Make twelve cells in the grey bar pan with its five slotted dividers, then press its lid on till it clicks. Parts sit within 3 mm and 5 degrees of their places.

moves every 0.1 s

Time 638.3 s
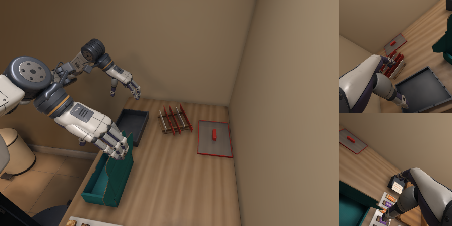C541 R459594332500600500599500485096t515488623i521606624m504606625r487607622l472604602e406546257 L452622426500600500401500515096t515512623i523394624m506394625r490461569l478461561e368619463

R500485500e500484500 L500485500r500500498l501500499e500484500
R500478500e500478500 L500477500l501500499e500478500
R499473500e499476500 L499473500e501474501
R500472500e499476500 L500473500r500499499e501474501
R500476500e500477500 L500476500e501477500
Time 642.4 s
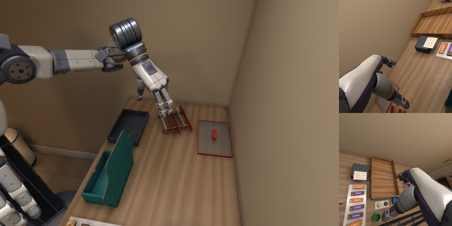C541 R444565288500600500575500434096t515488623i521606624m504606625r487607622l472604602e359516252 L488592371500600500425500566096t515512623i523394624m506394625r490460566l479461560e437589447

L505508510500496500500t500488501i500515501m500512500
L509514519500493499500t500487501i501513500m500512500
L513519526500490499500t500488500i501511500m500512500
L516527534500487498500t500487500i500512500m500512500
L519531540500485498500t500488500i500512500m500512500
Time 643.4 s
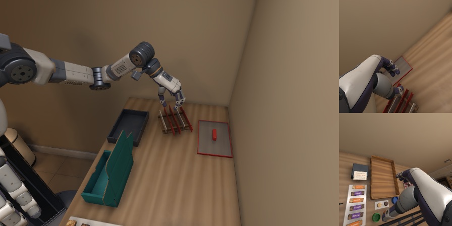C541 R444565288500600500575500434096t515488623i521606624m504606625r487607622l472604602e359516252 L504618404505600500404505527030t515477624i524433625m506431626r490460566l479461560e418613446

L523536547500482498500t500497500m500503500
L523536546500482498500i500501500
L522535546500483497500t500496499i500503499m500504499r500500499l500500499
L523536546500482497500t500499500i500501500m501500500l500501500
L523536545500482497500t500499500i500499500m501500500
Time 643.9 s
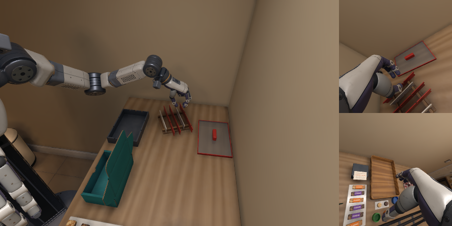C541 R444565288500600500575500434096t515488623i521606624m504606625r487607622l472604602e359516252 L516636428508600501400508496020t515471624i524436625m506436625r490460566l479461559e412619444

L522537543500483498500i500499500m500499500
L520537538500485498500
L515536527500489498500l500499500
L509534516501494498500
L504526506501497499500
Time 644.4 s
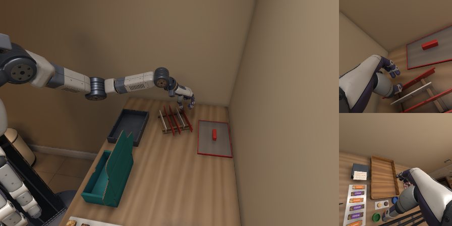C541 R444565288500600500575500434096t515488623i521606624m504606625r487607622l472604602e359516252 L524655445510599503404510474022t515472624i524435625m506435625r490460566l478461560e414623439

L502517502r500500501
L501508500
hold
hold
L500500499
hold
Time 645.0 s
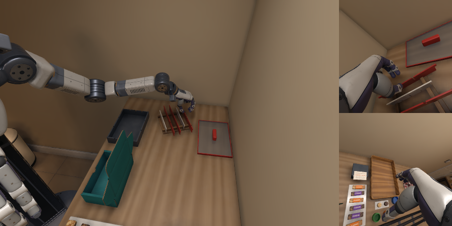C541 R444565288500600500575500434096t515488623i521606624m504606625r487607622l472604602e359516252 L524659445510599503404511473022t515472624i524435625m506435625r490460566l478461560e414624438

hold
L500504500t500495500i500504500m500504500
L500510500
L500517500499500500500t500495500i500504500m500504500
L500519500t500496500i500504500m500505500e498503499
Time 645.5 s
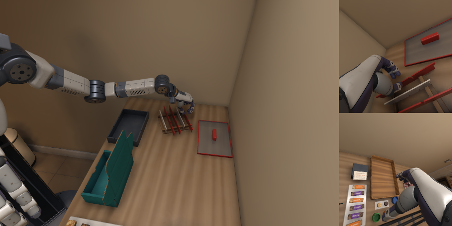C541 R444565288500600500575500434096t515488623i521606624m504606625r487607622l472604602e359516252 L524663445510599503404511473014t515467624i524439625m506439625r490460566l478461560e414625437

L500516500t500496500i500504500
L500509500t500496500i500504500m500505500
L500504500t500496500i500504500m500505500
Lt500496500i500504500m500505500
Lt500496500i500505500m500505500
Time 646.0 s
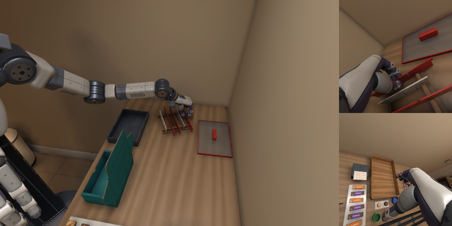C541 R444565288500600500575500434096t515488623i521606624m504606625r487607622l472604602e359516252 L524668445510599502404511473002t515462625i524445625m506446625r490460566l478461560e413626436

L500498500t499500500i500505500m501500500
L500493500t500495498i499501499m500502498r500500499
L500486500t501488496i498502498m500504497r500500497l501500498
L500475500t502483494i498504498m499506497
L496467500t502486495i499505498r500500497l501500497
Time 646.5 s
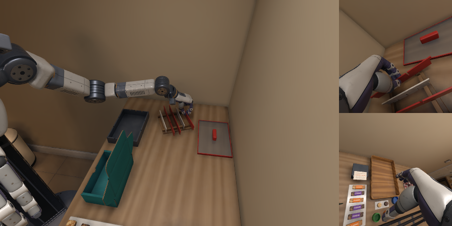C541 R444565288500600500575500434096t515488623i521606624m504606625r487607622l472604602e359516252 L524662445511599502404511473000t515460624i523446625m507447625r490460564l479461558e413625438

L480471497500503500500i499507497m499507497r500500497
L461481493500506500500r500500497l501500498
L445492490500508500500t501487495r500500497l500500498
L438497489500509500500
L435501489500510500500r500499497l500500498
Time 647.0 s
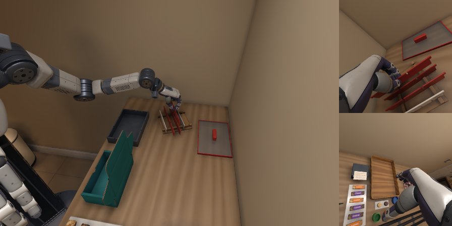C541 R444565288500600500575500434096t515488623i521606624m504606625r487607622l472604602e359516252 L505653442511599502402512483000t515460624i524446625m506447625r490460560l479460555e395627443

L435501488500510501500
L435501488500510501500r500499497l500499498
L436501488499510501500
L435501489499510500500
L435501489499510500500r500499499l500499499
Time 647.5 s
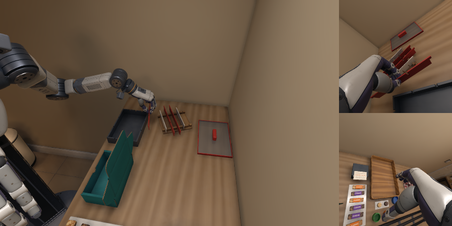C541 R444565288500600500575500434096t515488623i521606624m504606625r487607622l472604602e359516252 L472653436511599500401511500000t515460624i524446625m506447625r490459557l478459552e362625442

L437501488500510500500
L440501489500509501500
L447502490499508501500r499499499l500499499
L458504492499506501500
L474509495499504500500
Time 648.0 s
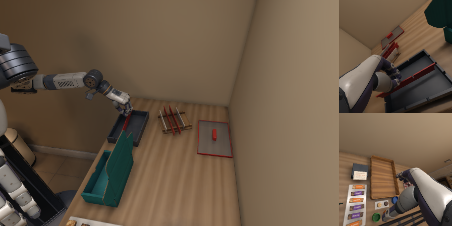C541 R444565288500600500575500434096t515488623i521606624m504606625r487607622l472604602e359516252 L444654430511599499402511514000t515456623i523448624m506449624r490458556l478458551e334613436

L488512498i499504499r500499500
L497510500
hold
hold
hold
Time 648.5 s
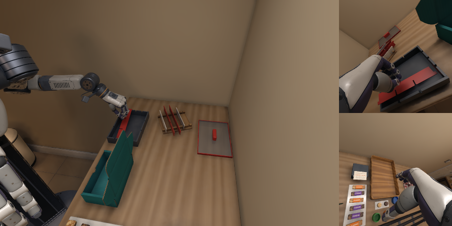C541 R444565288500600500575500434096t515488623i521606624m504606625r487607622l472604602e359516252 L441657430511599498402511516000t515456623i523448625m506449624r490457556l478458551e331611434

L500500500501500501500m500504498
L501501501502500501500t501499499i500497500m500497500r500501502l501501502
L503502502504499502500t500515502i501487501m500488501r500501504l500501503
L504503503506498503500t500526502i501479501m500476501r500503507l501502507
L504503503507498503500t499525501i500485500m500481501r500502508l500501504
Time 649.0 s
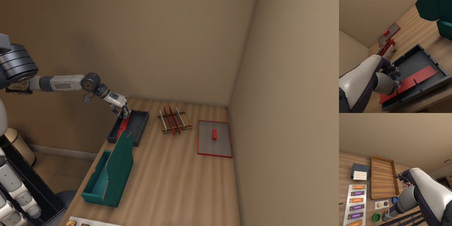C541 R444565288500600500575500434096t515488623i521606624m504606625r487607622l472604602e359516252 L442658431508600503401508515017t515468624i524436626m506437625r490459560l478459554e333613434

L504503504507498503500i500487500m500485500r500501505
L504503504507498504500r500500502l500500502
L504503503507498504500t500502500i500495500r500500501
L503503502505498502500r500500501
L502504502503499501500
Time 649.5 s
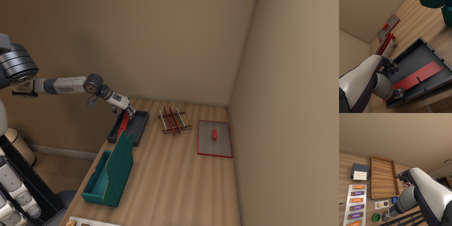C541 R444565288500600500575500434096t515488623i521606624m504606625r487607622l472604602e359516252 L444660433503599515401501512046t515484624i524423625m506422625r490460565l478460558e337617434

L501506501l501501501
L501508500
L500509500
L500510500
L500510500
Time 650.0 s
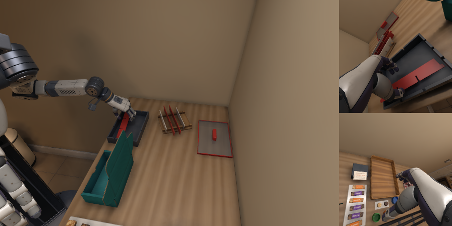C541 R444565288500600500575500434096t515488623i521606624m504606625r487607622l472604602e359516252 L444664433502599516401500512046t515484624i524423625m506422625r490460566l479461559e337619433

L500509500
L499509500
L500508500
L500507500
L500506500
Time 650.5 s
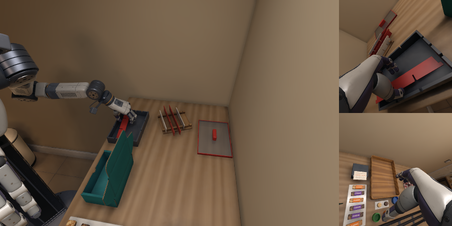C541 R444565288500600500575500434096t515488623i521606624m504606625r487607622l472604602e359516252 L444668433502599516401500512046t515484624i524423625m506422625r490460566l479461559e337620432

L500505500
L500504500
hold
hold
hold
L501501500t500495500i500505500m500504500
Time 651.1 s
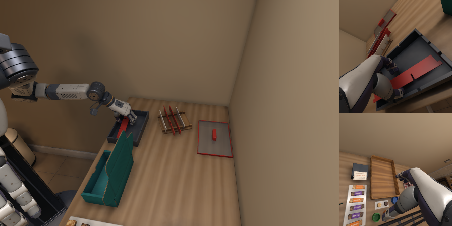C541 R444565288500600500575500434096t515488623i521606624m504606625r487607622l472604602e359516252 L444670433502599516401500512046t515484624i524423625m506422625r490460566l479461559e337620431

hold
L501501500t500495500i500505500m500504500
Lt500496500i500505500m500504500
Lt500496500i500505500m500504500
Lt500496500i500505500m500504500
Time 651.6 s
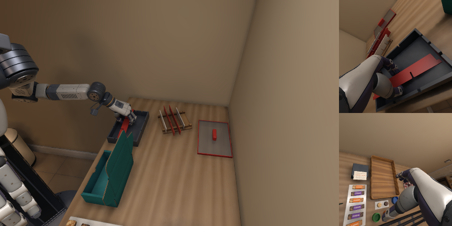C541 R444565288500600500575500434096t515488623i521606624m504606625r487607622l472604602e359516252 L444670433502599516401500512033t515477624i524431625m506429625r490460566l479461559e337620431

Lt500501500i499500500m500504500
L500499500i500499500m500504500
L500494500497501501500t500497500i500502500m501500500
L502487501494502501500t501490498i500505499m500501499r500500499l500500499
L507482500492503501500t501486498i499507499m500502499r500500497l500500497
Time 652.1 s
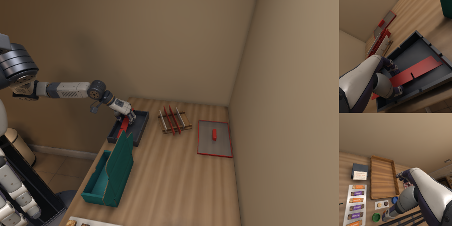C541 R444565288500600500575500434096t515488623i521606624m504606625r487607622l472604602e359516252 L444668433502599512401500513031t515477625i524432626m507431625r490460566l479461559e338619434

L515482498491503501500t501488497m500505498l501500497
L530488493492503501500i499507498r500500497
L543495489495502501500r500500497l501499498
L547499488t501489498l500500498
L542500489499500500500m499505499r500500497l500500498
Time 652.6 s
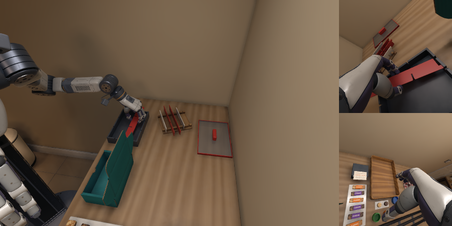C541 R444565288500600500575500434096t515488623i521606624m504606625r487607622l472604602e359516252 L460663429500600501401500517029t514476624i524433625m507431625r490460561l479460555e355621443

L528503492499500500500t503488498r500500497l500500498
L516504495
L506504498i499504499r500499498l500499498
hold
Lt507487497r500499498
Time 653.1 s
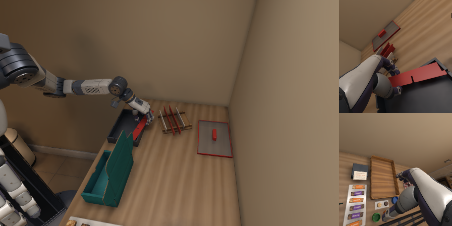C541 R444565288500600500575500434096t515488623i521606624m504606625r487607622l472604602e359516252 L468664427500600500402500517029t511477624i523434625m506430625r490459558l479459552e364624444

hold
Lm500506498r500499499l500499499
L499499501499499500500
L497498502497498500500
L496497503496497501500t507487498m499507498r499498499
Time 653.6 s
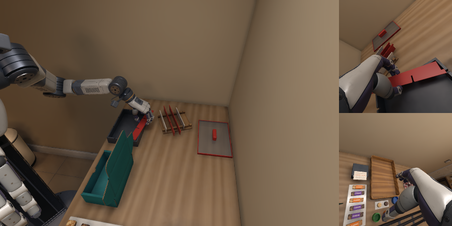C541 R444565288500600500575500434096t515488623i521606624m504606625r487607622l472604602e359516252 L468664427500600499401500517029t513476624i523433625m507430625r490459556l478458551e363623444

L496497502496497501500
L500498500496497501500
L504499497496497501500
L505500496497498501500
hold
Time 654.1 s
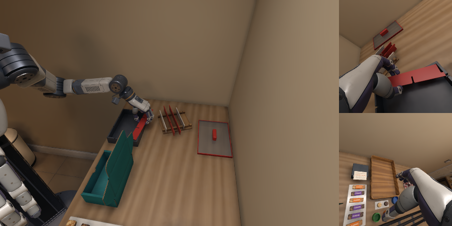C541 R444565288500600500575500434096t515488623i521606624m504606625r487607622l472604602e359516252 L468663427499600492401500512030t513477624i523433625m506430625r490457556l478458551e364624444

L501500498499499500500
hold
Lt507487497
hold
L500501501500497500500
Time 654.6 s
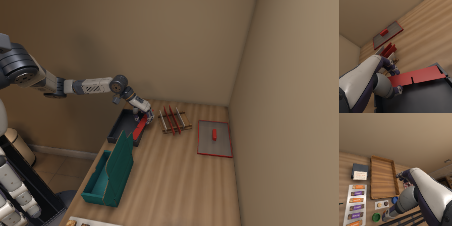C541 R444565288500600500575500434096t515488623i521606624m504606625r487607622l472604602e359516252 L468663427499600491401500512030t514477624i523434625m506430625r490457556l478458551e364624444

L500502502500494500500
L500503503500492500500
L500503504501492500500t500488497i500506499m500505498
L500504503501493500500
L500504502500494500500
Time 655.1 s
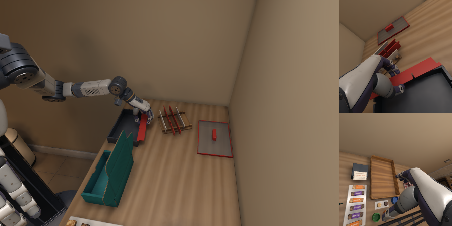C541 R444565288500600500575500434096t515488623i521606624m504606625r487607622l472604602e359516252 L468665428500600491400500499029t519476624i524432625m506431625r490457556l478458551e363627440

L499505501500494500500t498488498
L500504501500495500500
L500503500500497500500
hold
hold
Lt499488497
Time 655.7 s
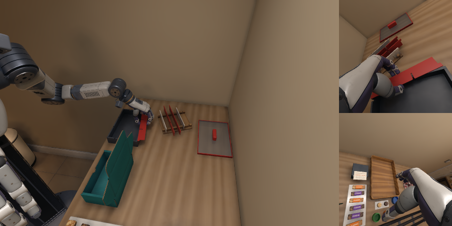C541 R444565288500600500575500434096t515488623i521606624m504606625r487607622l472604602e359516252 L468666429500600491400500494029t517476625i524432625m506431625r490457556l478458551e362629438

hold
L500500500500501500500
L500500501500503500500
L499500502500506500500t498488497
L499500502500508500500
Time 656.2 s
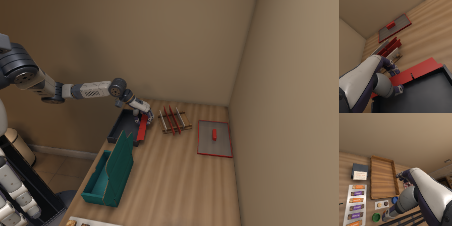C541 R444565288500600500575500434096t515488623i521606624m504606625r487607622l472604602e359516252 L468666429500600491400500498029t516476624i524432625m506431625r490457556l478458551e362627439

L499500502500509500500
L499500502500508500500
L500499502500505500500
hold
L500500500
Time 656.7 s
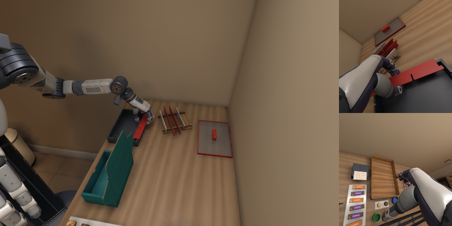C541 R444565288500600500575500434096t515488623i521606624m504606625r487607622l472604602e359516252 L468666430499600491400500508029t515476624i524433625m506430625r490457556l478458551e363624443

hold
hold
Lt500491498i500504499m500505498
Lt500497500i500501500m500502500
Lt500501500i500499500m500499500
Lt500503500i500497500m500497500
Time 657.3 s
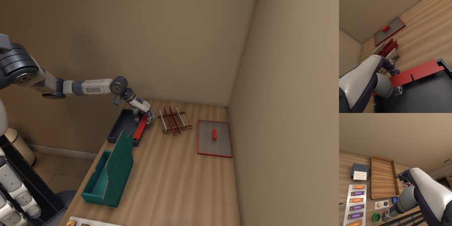C541 R444565288500600500575500434096t515488623i521606624m504606625r487607622l472604602e359516252 L468666430499600491400499508032t515478625i524432626m506429626r490457556l478458551e363624443

Lt500505500i500495500m500495500
Lt500505500i500493500m500494500r500502504l500502504
Lt500503500m500497500r500501504l500501503
Lr500502507l501502506
Lr500500504
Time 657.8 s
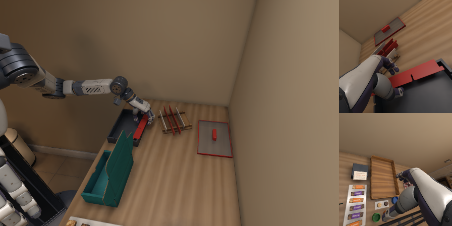C541 R444565288500600500575500434096t515488623i521606624m504606625r487607622l472604602e359516252 L468666430499600491400499508043t514482624i524424625m506424625r490459562l478461556e363624443

Lr500500503l500500503
Lr500500502l500500502
L500499500r500500502
hold
L500496500500500498500r500501501l501500501
L499493500500501495500r500501501
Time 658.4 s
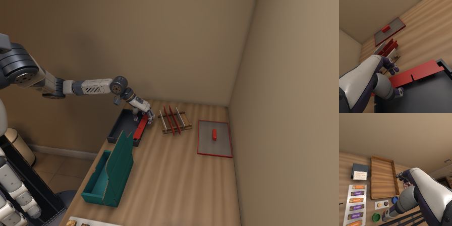C541 R444565288500600500575500434096t515488623i521606624m504606625r487607622l472604602e359516252 L468665430500600491400500508043t514482624i524424625m506424625r490459565l478461559e362624443

L497490500500501492500
L497489500500501490500
L495492500500501487500
L493496500499502485500
L490500500499502484500
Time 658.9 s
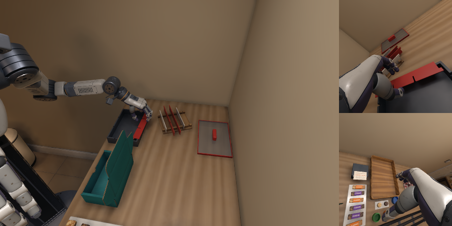C541 R444565288500600500575500434096t515488623i521606624m504606625r487607622l472604602e359516252 L466661430518598490402519511043t515482624i524424625m506424625r490460566l479461559e353624438

L490500499499502483500
L490501499499502482500
L491501499499502482500
L491501500500502483500e479484500
L491501501500502484500e483494491
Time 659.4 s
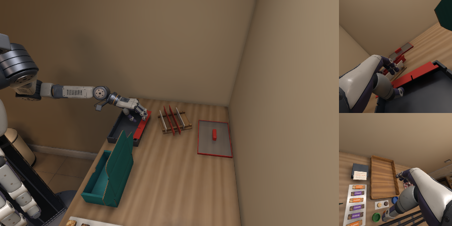C541 R444565288500600500575500434096t515488623i521606624m504606625r487607622l472604602e359516252 L463661429547588488413548514043t515482624i524424625m506424625r490460566l479461559e339619434

L492502502500501485500e487509475
L493502500499501486500e492522461
L495500499500501488500e496522463
L497500499500501491500e499515474
L498500500500501495500
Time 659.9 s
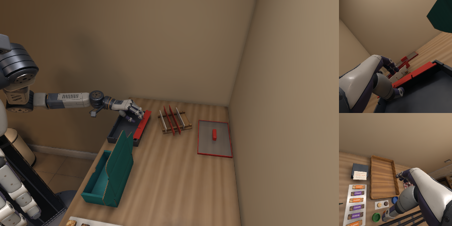C541 R444565288500600500575500434096t515488623i521606624m504606625r487607622l472604602e359516252 L460661429564575487426566515043t515482624i524424625m506424625r490460566l479461559e335626420

hold
hold
hold
hold
L502502499500501500500t500495500i500505500m500505500
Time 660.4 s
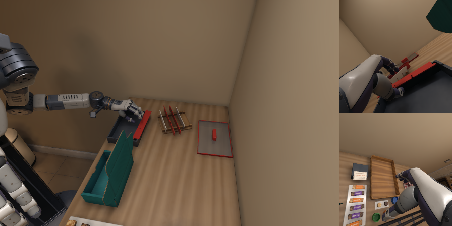C541 R444565288500600500575500434096t515488623i521606624m504606625r487607622l472604602e359516252 L460661429566574487427567515043t515482624i524424625m506424625r490460566l479461559e335627418

L504505499500502500500e505500507
L506507499t500495500i500505500m500505500e507500509
L507509499t500495500i500506500m500505500e507500508
L508508498t500495500i500505500m500505500e507502506
L507508498t500495500i500506500m500505500e506502505
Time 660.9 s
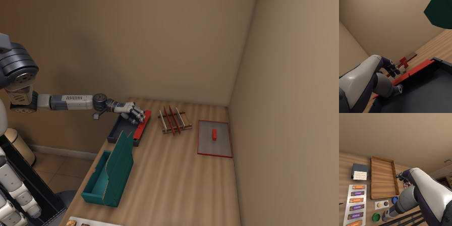C541 R444565288500600500575500434096t515488623i521606624m504606625r487607622l472604602e359516252 L463665429565574485427567516026t515474625i524433626m506433625r490460566l479461559e338627421

L505505499t500495500i500506500m500505500e505500505
L503503499t500495500i500506500m500505500e503499505
L501502500t500495500i500506500m500505500
Lt500495500i500506500m500505500
Lt500495500i500506500m500505500
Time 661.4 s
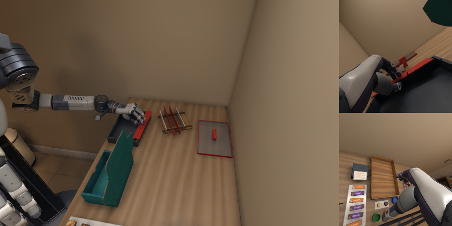C541 R444565288500600500575500434096t515488623i521606624m504606625r487607622l472604602e359516252 L464666428565574485427567516010t515467625i524443626m506441626r490460566l479461559e339627423

Lt500495500i500506500m500505500
Lt500494500i499504500m500505500
Lt500498499i499503499m500501499
Lt501493498i498505498m500503498l500500499
Lt501488496i498508497m500506497r500500497l500500497
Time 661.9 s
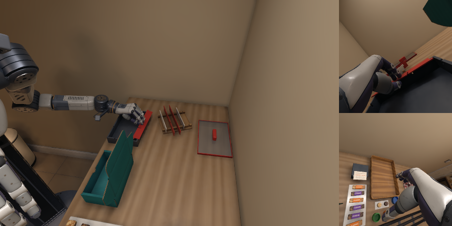C541 R444565288500600500575500434096t515488623i521606624m504606625r487607622l472604602e359516252 L464666428565574485428567516005t515464625i524445626m506444625r490460566l479461559e339627423

Lt502485495i498509497m500507497
L500500500i498509496r500500497
L500497501501502502500t501489496i498510496m499507496r500500497l501499498
L500493501501503503500t501491496i498511495l501499498
L500489501501504504500t501491497i498511496r500500497l501499498
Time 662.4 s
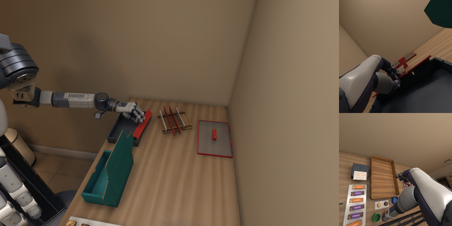C541 R444565288500600500575500434096t515488623i521606624m504606625r487607622l472604602e359516252 L464664429563576484426565518000t515460623i524446626m506446624r490460561l479460555e339625427

L500487500501504505500m500505498r500499497l500500498
L500485500502504506500e502474532
L499486500502504507500t501490496i498508497r500499497l500500498e504470534
L497489500502503509500e506461540
L495492501503503510500e510453544
